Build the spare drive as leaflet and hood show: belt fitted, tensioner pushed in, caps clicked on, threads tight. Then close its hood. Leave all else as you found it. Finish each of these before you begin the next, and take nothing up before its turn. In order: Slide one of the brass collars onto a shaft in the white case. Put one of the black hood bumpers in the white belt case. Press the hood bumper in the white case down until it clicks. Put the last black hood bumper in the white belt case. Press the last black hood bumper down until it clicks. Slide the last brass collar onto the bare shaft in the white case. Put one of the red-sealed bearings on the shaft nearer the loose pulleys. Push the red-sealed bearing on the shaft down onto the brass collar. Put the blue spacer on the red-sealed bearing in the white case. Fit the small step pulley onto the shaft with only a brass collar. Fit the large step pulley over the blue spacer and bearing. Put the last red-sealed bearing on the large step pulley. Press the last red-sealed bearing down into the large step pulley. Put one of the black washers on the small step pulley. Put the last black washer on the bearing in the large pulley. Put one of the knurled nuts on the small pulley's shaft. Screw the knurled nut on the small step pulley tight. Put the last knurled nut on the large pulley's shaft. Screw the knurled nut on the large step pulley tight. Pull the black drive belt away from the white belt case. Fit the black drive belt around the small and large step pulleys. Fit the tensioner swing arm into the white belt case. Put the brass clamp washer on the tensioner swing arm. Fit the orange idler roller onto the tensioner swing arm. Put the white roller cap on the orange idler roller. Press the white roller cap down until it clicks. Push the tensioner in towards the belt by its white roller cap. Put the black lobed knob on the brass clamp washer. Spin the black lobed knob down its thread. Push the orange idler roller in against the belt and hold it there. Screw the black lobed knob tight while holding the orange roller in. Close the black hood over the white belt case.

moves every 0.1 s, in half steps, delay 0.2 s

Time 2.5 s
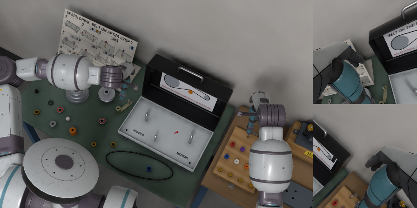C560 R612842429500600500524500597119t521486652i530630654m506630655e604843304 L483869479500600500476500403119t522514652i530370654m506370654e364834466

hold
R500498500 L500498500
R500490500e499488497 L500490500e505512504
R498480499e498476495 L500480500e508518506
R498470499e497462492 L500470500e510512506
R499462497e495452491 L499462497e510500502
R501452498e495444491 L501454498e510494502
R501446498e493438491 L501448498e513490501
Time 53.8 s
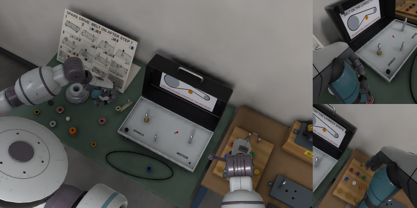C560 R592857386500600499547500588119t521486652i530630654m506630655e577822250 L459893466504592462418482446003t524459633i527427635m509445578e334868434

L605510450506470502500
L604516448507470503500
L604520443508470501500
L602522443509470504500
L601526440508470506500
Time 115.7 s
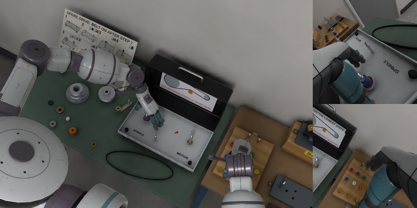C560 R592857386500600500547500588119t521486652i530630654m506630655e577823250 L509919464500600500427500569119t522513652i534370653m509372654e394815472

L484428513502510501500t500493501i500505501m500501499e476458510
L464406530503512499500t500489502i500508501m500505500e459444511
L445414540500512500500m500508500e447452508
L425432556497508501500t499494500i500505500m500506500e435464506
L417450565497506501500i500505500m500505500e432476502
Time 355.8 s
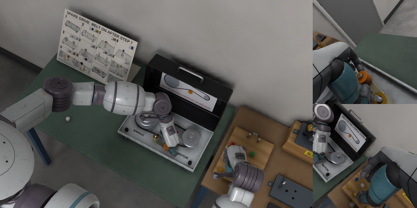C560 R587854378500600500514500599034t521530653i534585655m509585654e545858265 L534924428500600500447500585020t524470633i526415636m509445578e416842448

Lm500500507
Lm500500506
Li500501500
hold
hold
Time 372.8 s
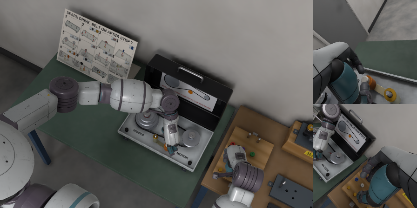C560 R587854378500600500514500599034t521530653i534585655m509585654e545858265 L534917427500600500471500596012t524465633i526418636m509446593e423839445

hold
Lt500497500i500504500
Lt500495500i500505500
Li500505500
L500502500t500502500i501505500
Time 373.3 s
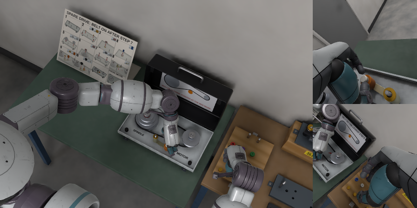C560 R587854378500600500514500599034t521530653i534585655m509585654e545858265 L534918427500600500471500596012t524464633i526419636m509446593e423839444

Li501505500
Lt500502500i500501500
Lt501496498i501504497m500500498
Lt501490496i501509495m500501496
Lt501487494i502512493
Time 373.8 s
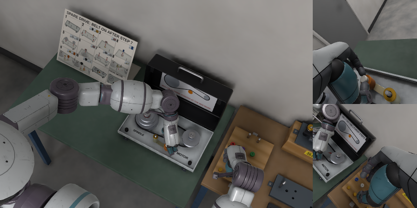C560 R587854378500600500514500599034t521530653i534585655m509585654e545858265 L534918427500600500471500596008t524464633i527426636m509446593e423839444

Lt501489496m500500496
L500498500t501487495i502513494m500500496
L500494500m500500496
L500492500m500500496
Lm500500496
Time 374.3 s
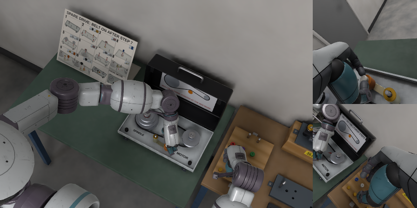C560 R587854378500600500514500599034t521530653i534585655m509585654e545858265 L534918427500600500471500596004t524461632i527427635m509446588e423839444

hold
Li503513493m500500497
hold
Lm500499498
L498502499
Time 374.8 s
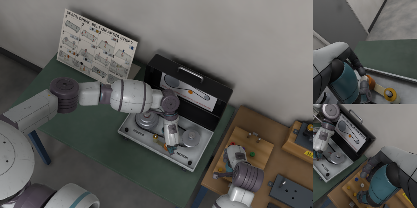C560 R587854378500600500514500599034t521530653i534585655m509585654e545858265 L534918427500600500471500596004t524461633i527427636m509447582e423839445

L499506502500498500500m500498498
L506508516500486500500
L514504530500474500500
L514504540500468500500
L511504541500468500500e481498514
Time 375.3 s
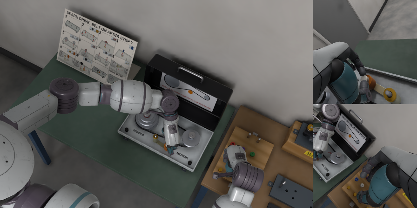C560 R587854378500600500514500599034t521530653i534585655m509585654e545858265 L534918428500600500468500595005t524461633i528427636m509444579e423840445

L505504541500470500500e478496517
L502504538500472500500e476498516
L498504532500478500500e477500514
L496504526501482498500t500490496i501510494e480502511
L495504517t500497499i500504498e484502506
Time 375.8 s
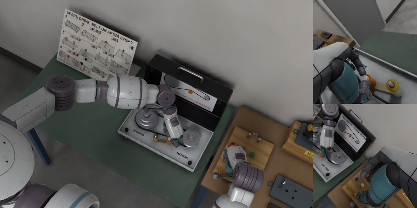C560 R587854378500600500514500599034t521530653i534585655m509585654e545858265 L537918436500600500446500584005t525461633i528427636m509444579e419839447

L496504509500496500500t500501500i501500500e492502503
Li500499500e497502501
Lt500502500
Li500499500
Lt500504500i500498500
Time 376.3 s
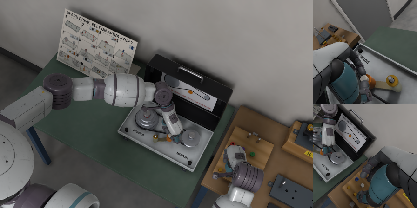C560 R587855378500600500514500599034t521530653i534585655m509585654e545858265 L537918440500600500437500578006t525461632i528425636m509444579e416839449

Lt500506500i499492499m500501504
Lt500509502i498488499m500500507
Lt500505501i498490499m500500507
Lt500502500i499496500m500500508
Lt499499499i499501500m500500506
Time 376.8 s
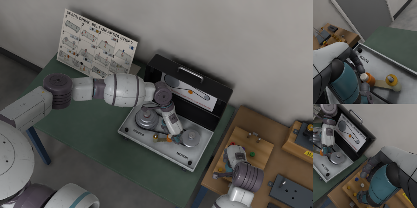C560 R587854378500600500514500599034t521530653i534585655m509585654e545858265 L537918440500600500437500578014t525467632i527419635m509445581e416839449

Lm500501506
Lt500499500
Li500501500
hold
Li500501500
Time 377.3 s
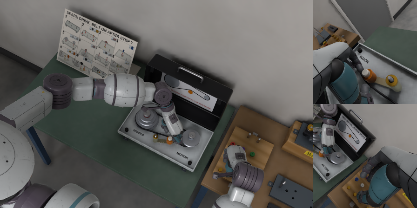C560 R587854378500600500514500599034t521530653i534585655m509585654e545858265 L537918440500600500437500578020t524470633i525414635m509445592e416839449

hold
Rt500499500i500502501m500499500 Li500501500
Rt500490502i498513503m499491495
Rt500474502i494529502m498474473
Rt500464499i490536498m499472454
Rt500467496i491530495m502484452
Rt500479496i493516496m502495467
Ri497506498m500499486
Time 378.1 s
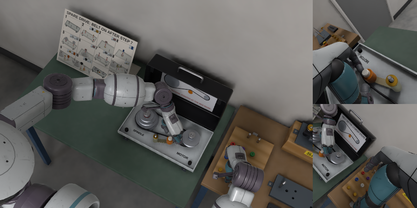C560 R587854378500600500514500599066t521501655i526619656m508556617e545858265 L537918440500600500437500578019t524469633i525414635m509446593e416839449

Rm500499494
hold
Li500501499
hold
R500492515501502503500t500509502i499490502 L495482502500498500500
R498476542501506509500t500513502i499487502 L483452504499494502500i500501500
R496470572503510514500t500514501i500486501 L460432514497488503500
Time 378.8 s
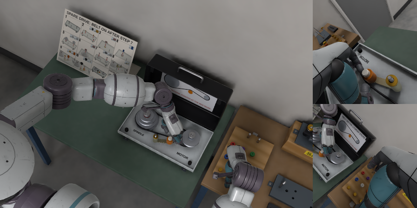C560 R587854378500600500514500599086t521486652i522629653m508555593e545858265 L537918440500600500437500578018t524469633i525414635m509446593e416839449

R494478597505512515500t500512500i500489500 L428438522494484504500e411466554
R491496611506512518500t500510500i500490500 L402456529494480504500i500499500e388474557
R489500615506512518500t500510500i500490500 L390466530494478504500e376478553
R488502612506512518500t500511500i500489500 L388474529494476504500e374482543
R489504610506512516500t500511500i500489500 L388480529494476504500e376484533
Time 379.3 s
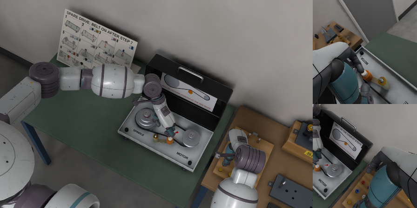C560 R586850397488599503522500597057t521505653i521610655m508555593e552854280 L524906443498600498429499571018t524469633i525415635m509446593e400833460

R487504609508510516500t500510500i500489500 L388484529494478504500e375486524
R483502610509510515500t500509500i501489500 L388486529495478502500e374484517
R480500611507510514500t500509500i500495500 L387490531497476501500e374484511
R478498610507512514500t500498500i500499500 L387492531499474502500e373482504
R475498609506512516500t501509498i502487498m500500498 L386494531499474502500e373482497
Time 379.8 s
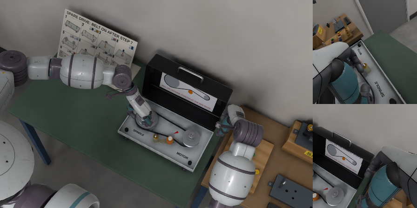C560 R583850422475596509530499595035t521519653i521595655m508555593e553857305 L499900450496600494418500557019t524469633i525414635m509446593e368828468

R473500608506510516500t501500500i500498500m501500500 L386496529500474500500e374480491
R473500608507508514500t500504500i500499500m500500501 L387496527500474500500e372478484
R473500608509510515500t501509499i501493499m500499500 L385496526500474500500e375476477
R473504608509510515500t502524495i504477494m500500496 L384498523503472499500e377476468
R471510607507510514500t499500500i499503500m500500501 L385498522504472500500e377474462
